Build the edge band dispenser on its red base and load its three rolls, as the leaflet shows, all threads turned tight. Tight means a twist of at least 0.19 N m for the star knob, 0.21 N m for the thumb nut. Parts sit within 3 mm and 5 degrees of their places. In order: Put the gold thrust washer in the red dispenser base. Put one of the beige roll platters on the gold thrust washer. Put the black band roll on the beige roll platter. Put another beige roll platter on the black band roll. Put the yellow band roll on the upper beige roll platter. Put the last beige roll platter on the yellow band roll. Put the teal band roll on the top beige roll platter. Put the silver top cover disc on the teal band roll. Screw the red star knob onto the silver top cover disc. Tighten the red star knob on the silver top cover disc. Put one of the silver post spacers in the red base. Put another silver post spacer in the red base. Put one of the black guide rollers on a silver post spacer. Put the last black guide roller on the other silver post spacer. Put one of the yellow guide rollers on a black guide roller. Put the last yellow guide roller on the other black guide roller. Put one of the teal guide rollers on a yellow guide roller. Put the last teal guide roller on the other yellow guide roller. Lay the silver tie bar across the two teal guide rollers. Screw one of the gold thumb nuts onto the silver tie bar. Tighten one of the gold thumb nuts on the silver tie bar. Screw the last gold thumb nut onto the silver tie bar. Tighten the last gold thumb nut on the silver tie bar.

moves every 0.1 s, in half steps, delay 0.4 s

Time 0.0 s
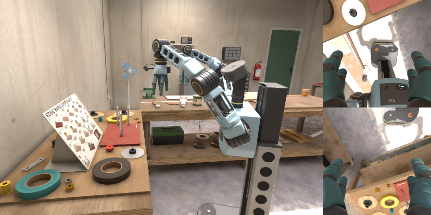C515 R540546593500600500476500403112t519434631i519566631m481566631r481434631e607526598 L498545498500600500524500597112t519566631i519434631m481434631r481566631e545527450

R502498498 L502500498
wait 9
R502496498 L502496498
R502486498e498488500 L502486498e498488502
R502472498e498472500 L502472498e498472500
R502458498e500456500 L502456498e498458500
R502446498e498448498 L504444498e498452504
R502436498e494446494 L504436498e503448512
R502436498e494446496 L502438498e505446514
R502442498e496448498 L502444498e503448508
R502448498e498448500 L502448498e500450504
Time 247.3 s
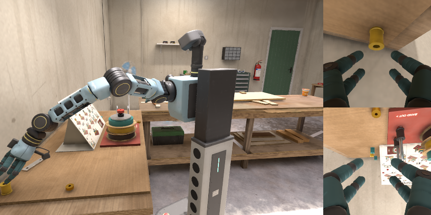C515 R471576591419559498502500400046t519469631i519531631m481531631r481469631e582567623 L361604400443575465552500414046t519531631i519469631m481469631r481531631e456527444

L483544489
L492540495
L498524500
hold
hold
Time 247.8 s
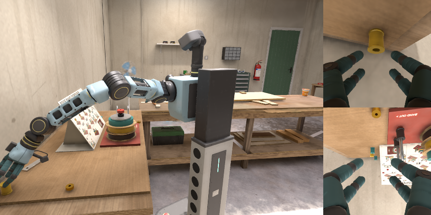C515 R471576591419559498502500400046t519469631i519531631m481531631r481469631e582567622 L359609398443575466552500414046t519531631i519469631m481469631r481531631e453533444

L504498500
hold
Lt500495500i500506500m500506500r500494500
Lt500489500i500512500m500512500r500488500
Lt500488500m500512500r500488500
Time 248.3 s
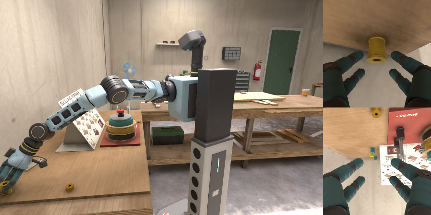C515 R471576591419559498502500400046t519469631i519531631m481531631r481469631e582567623 L358612398443575465552500414046t519531631i519469631m481469631r481531631e452535445

Lt500489500i500511500m500511500r500489500
Lt500498500i500505499m500505499r500495499
Lt500495498i500512496m500509497r500491497
Lt500490495i500519492m500514493r500486493
Lt500488495m500514494r500486494
Lt500486495i500520492m500511495r500489495
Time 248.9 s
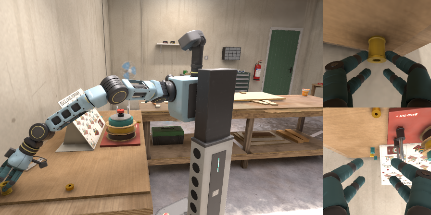C515 R471576591419559498502500400046t519469631i519531631m481531631r481469631e582567623 L358612398443575465552500414026t519520631i519478632m481483631r481517631e452535445

Li500520493m500506498r500494498
hold
hold
hold
hold
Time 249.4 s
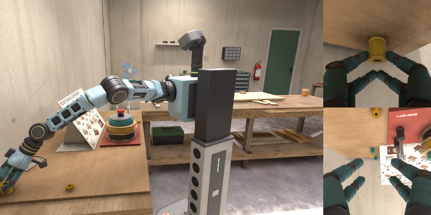C515 R471576591419559498502500400046t519469631i519531631m481531631r481469631e582567623 L358612398443575465552500414023t519520630i519480630m481494626r481506626e452535445

L502494500
L504476500
L504452500500502500500
L504416502500510502500
L506386504500522500500e556474468
L509364509500536500500
L515356515500548500500
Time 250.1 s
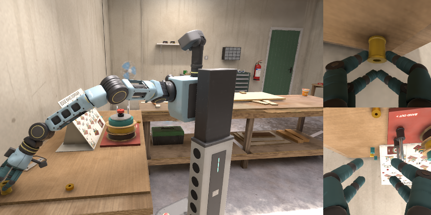C515 R471576591419559498502500400046t519469631i519531631m481531631r481469631e582567623 L358610398443575465552500414023t519519630i519480631m481494626r481506626e453533444

L520356527500556502500
L525360540502562502500
L530370560502568502500
L537382576502572502500
L544402595500576502500
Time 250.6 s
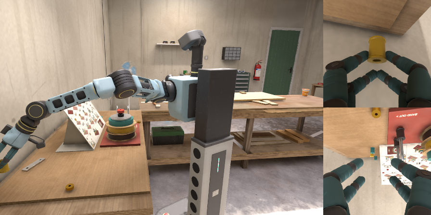C515 R471576591419559498502500400046t519469631i519531631m481531631r481469631e582567622 L359584401437575479531499405023t519519630i519480631m481494626r481506626e466528437

L549418607500578502500
L554438619502580500500
L556454625502580500500e509518491
L557468631502582500500
L557478633502582500500
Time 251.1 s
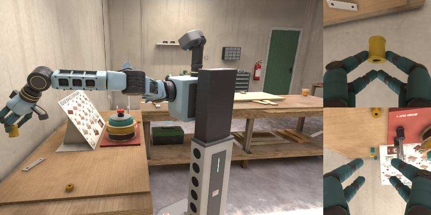C515 R471576591419559498502500400046t519469631i519531631m481531631r481469631e582567622 L366558417435575513480499402023t519519630i519480631m481494626r481506626e475527434

L557482635502582500500
L557484635502580500500
L555486637502578500500
L555488637502576498500
L555492639502574498500
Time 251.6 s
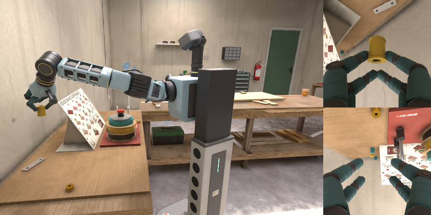C515 R471576591419559498502500400046t519469631i519531631m481531631r481469631e582567622 L378550445453575547428499430023t519519630i519480631m481494626r481506626e476530433

L555496639502570498500
L553500639502566500500
L553504639502560500500e445516522
L553510639502552500500
L553514639502544500500
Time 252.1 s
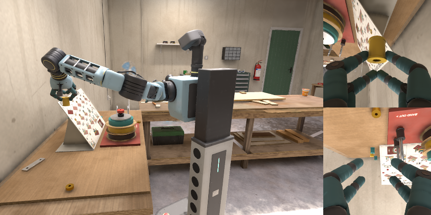C515 R471576591419559498502500400046t519469631i519531631m481531631r481469631e582567622 L391547476487575565402500480023t519519630i519480631m481494626r481506626e470531435

L555520639502528500500
L555524639
L555530637
L555534637
L553538635
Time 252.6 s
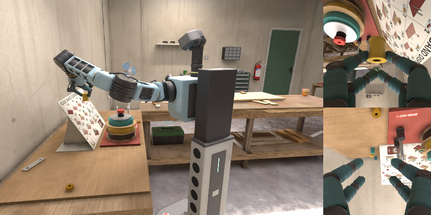C515 R471576591419559498502500400046t519469631i519531631m481531631r481469631e582567622 L402549506513575565402500521023t519519630i519480631m481494626r481506626e460533439

L553540635t500488497i500521492e446514540
L553542635
L553542633
L548540623502500500500
L543536609
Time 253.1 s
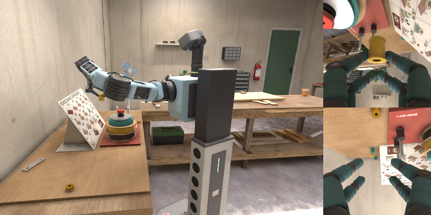C515 R471576591419559498502500400046t519469631i519531631m481531631r481469631e582567622 L414557536516575564403500524023t519519630i519480631m481494626r481506626e452533445

L533530580
L523524553
L514514525
hold
L504500502
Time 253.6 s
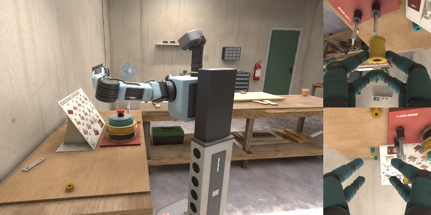C515 R471576591419559498502500400046t519469631i519531631m481531631r481469631e582567622 L423566563516575564403500524023t519520631i519480631m481494626r481506626e439539458

hold
hold
L504516500
L504532500
L502546498
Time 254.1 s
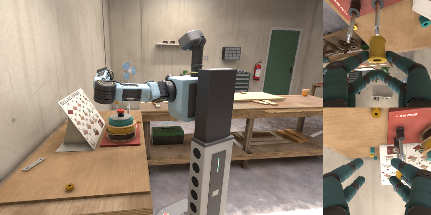C515 R471576591419559498502500400046t519469631i519531631m481531631r481469631e582567622 L425569568516575565403500524023t519520631i519480631m481494626r481506626e437540460

L502552498
L502562498
L504572500
L504580498
L504580498
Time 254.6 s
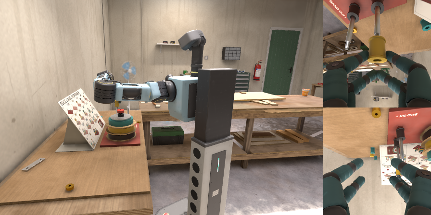C515 R471576591419559498502500400046t519469631i519531631m481531631r481469631e582567622 L425576568516574565403500524023t519520631i519480631m481494626r481506626e438540459

L502568498
L502552498
L504530498
hold
hold
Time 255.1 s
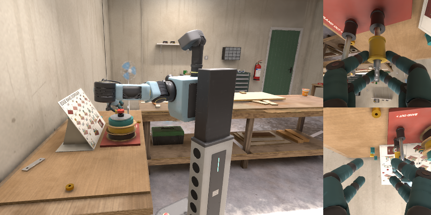C515 R471576591419559498502500400046t519469631i519531631m481531631r481469631e582567622 L425593568516574565403500524023t519520631i519480631m481494626r481506626e438541460

hold
R515488511 Lt500493498i500511497m500503499r500497499
R528474524 L502498500t500499500i500499500m500501500r500501500
R545458541 Lt500502500i500498500m500498500r500502500
R555448551 Lt500504500i500496500m500496500r500504500
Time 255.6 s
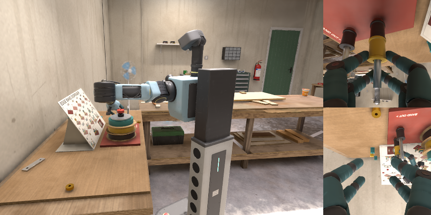C515 R471576591419559498502500400046t519469631i519531631m481531631r481469631e582567622 L425597568516574565403500524023t519520631i519480631m481494626r481506626e437541460

R553452549 Lt500511500i500491500m500485502r500514502
R545460539 L502496498t500512500i500489500m500481504r500518504
R527476522 L499484490t500507500i500494500m500482504r500517504
R513488511 L497466478t500502500m500488502r500512502
L494442462t500499500m500493501r500507501
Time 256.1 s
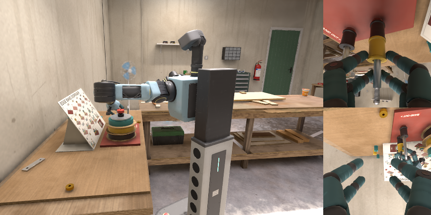C515 R479567599419558498502500400046t519469631i519531631m481531631r481469631e591563625 L425597568516574565403500524034t519525631i519475631m481489627r481512627e437541460

L493424452r500504500
L495414454e532480464
L502412468
L509412489m500499500r500501500
L516414507
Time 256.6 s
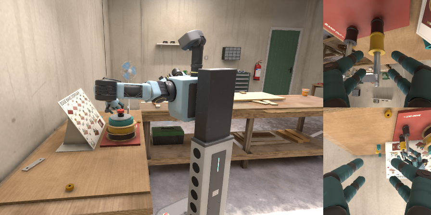C515 R482564602419559498502500400046t519469631i519531631m481531631r481469631e594562625 L424588563516575565403500524046t519531631i519469631m481471631r481529631e441537455

L519422517
L517438517
R504498498 L513460511
hold
hold
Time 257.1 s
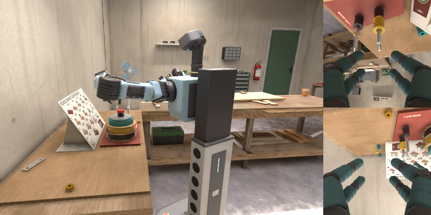C515 R483565603419559498502500400046t519469631i519531631m481531631r481469631e594562625 L425569560516575565403500524046t519531631i519469631m481470631r481531631e443535453

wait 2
B500500501
B500498505
B501496510
L504498500 B501494516
B501493522
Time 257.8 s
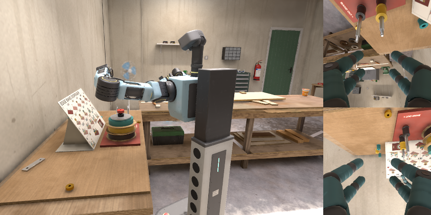C515 R483564602419559498502500400046t519469631i519531631m481531631r481469631e594562625 L427565562516574565403500524046t519531631i519469631m481469631r481531631e442536454

B501491528
B502489533
B502487538
B503485543
B503483548
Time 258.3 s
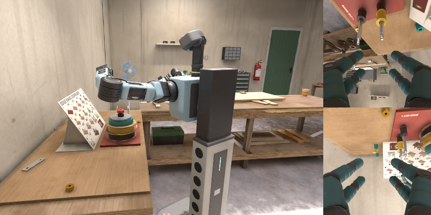C515 R480564600419559493508500400046t519469631i519531631m481531631r481469631e589562630 L426565556512575566402500518046t519531631i519469631m481469631r481531631e449536449

B503482552
B504481557
B504480561
B504478565
B505477568
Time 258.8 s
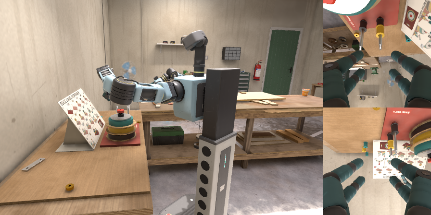C515 R472564592421559480524500403046t519469631i519531631m481531631r481469631e575562640 L427565540501574567400500502046t519531631i519469631m481469631r481531631e468536438

B505476571
B505475574
B506474577
B506473579
B506473581
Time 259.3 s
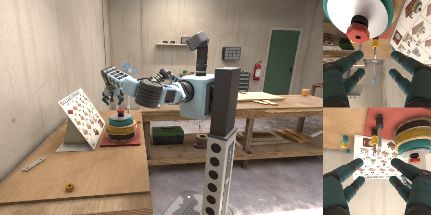C515 R464564578429559462547500412046t519469631i519531631m481531631r481469631e550562650 L432564517485574565403500477046t519531631i519469631m481469631r481531631e498536427

B506472582
B506472583
B506472584
B506472585
B506471584
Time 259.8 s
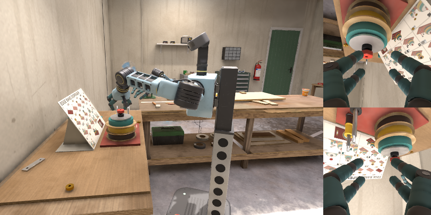C515 R458564559443559442571500430046t519469631i519531631m481531631r481469631e519562654 L446565491466574558414500449046t519531631i519469631m481469631r481531631e536536425

B506472584
B506472583
B506472582
B506473580
B506474578
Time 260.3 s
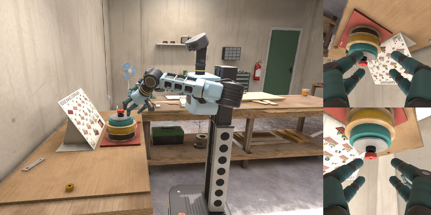C515 R459564538465559427590500456046t519469631i519531631m481531631r481469631e486562647 L470565470449574544435500424046t519531631i519469631m481469631r481531631e576536436

B505475576
B505475574
B505476570
B505477567
B504479563
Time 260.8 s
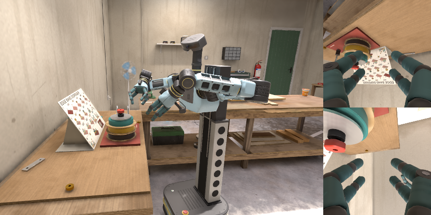C515 R466564519489559420599500486046t519469631i519531631m481531631r481469631e459562631 L497565457439574526461500408046t519531631i519469631m481469631r481531631e608536458

B504480559
B504481555
B503483551
B503485547
B502486542
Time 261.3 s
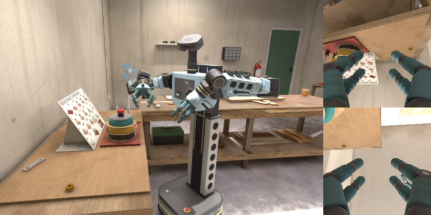C515 R476564505510559420599500512046t519469631i519531631m481531631r481469631e441562612 L522565454434574509486500401046t519531631i519469631m481469631r481531631e629536482

B502487536
B502489531
B502491526
B501493520
B500495514
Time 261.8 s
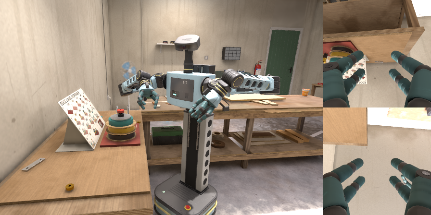C515 R485564497524559423595500530046t519469631i519531631m481531631r481469631e431562597 L540565455433574497504500400046t519531631i519469631m481469631r481531631e639536501

B500497509
hold
hold
hold
R483494519
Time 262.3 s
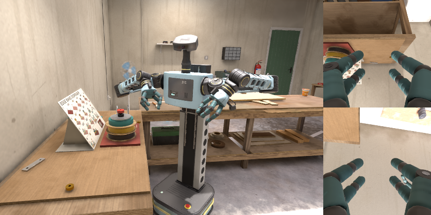C515 R489564495530559425593500537046t519469631i519531631m481531631r481469631e428562591 L547565457434574492512500401046t519531631i519469631m481469631r481531631e642536510

R464486538
R440478564
R419472581
R406466594
R400464599
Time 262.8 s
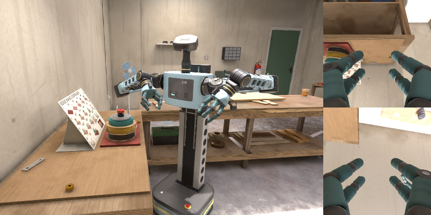C515 R488564496531559425593500538046t519469631i519531631m481531631r481469631e427562594 L548565457434574492512500401046t519531631i519469631m481469631r481531631e642536510

R398462601
R398460599
R396460597
R394458595
R394458595502500500500
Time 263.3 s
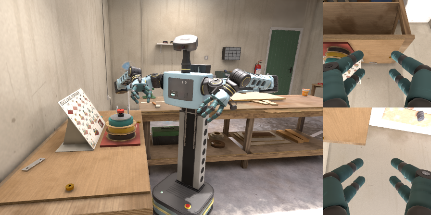C515 R470557514530558425593500537046t519469631i519531631m481531631r481469631e423558621 L548564457434574492512500401046t519531631i519469631m481469631r481531631e642536510

R394458593504502502500
R392458591510510503500
R392458589516518507500
R390462589522526507500
R390464589527530508500
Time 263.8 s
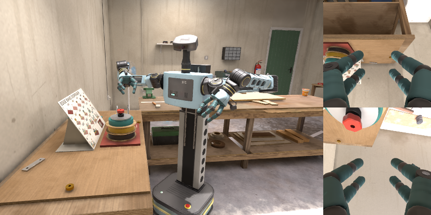C515 R446549535530559425593500537046t519469631i519531631m481531631r481469631e430547648 L547564457434574492512500401046t519531631i519469631m481469631r481531631e642536509

R389466587531534508500
R387468587534536506500
R387472585536538504500e468522444
R385478586536540502500
R385488586536538502500
